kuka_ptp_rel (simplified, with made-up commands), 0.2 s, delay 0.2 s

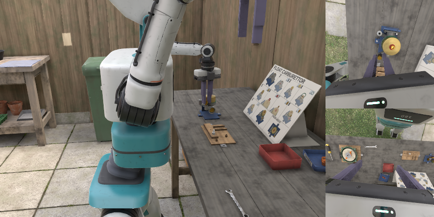R joints 163 10 -128 66 -20 109 -137, 360 -94 1342, 0 0 -100, 0 100 0, 128. L joints 35 96 -35 112 94 -89 -50, 343 476 952, 0 0 -100, 93 37 0, 21. Torso joints 367. Base. Camera 107 -919 1437, 1 94 -35, 100 -2 -2

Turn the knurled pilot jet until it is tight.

L: PTP_REL {A1 -0.63, A2 0.09, A3 0.58, A4 0.03, A5 0.04, A6 0.15, A7 23.41}
